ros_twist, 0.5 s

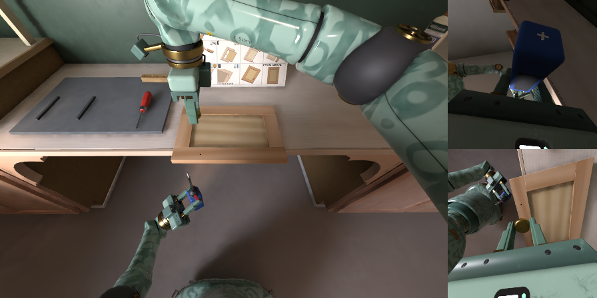R 521 71 943, -1 1 -100, 100 1 -1, 31. L 433 100 656, 42 -73 54, 87 50 0, 42. Base. Head 0 53. Camera 212 0 1210, 60 0 -80, 0 -100 0

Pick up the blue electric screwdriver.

right_twist: {linear: {x: 0.000, y: 0.001, z: -0.093}, angular: {x: 0.00, y: 0.00, z: 0.00}}
right_gripper: {position: 0.001}
left_twist: {linear: {x: 0.000, y: 0.000, z: -0.092}, angular: {x: 0.00, y: 0.00, z: 0.00}}
left_gripper: {position: 0.031}
cmd_vel: {linear: {x: 0.000, y: 0.000}, angular: {z: 0.000}}
head: {pan: 0.00, tilt: 0.00}
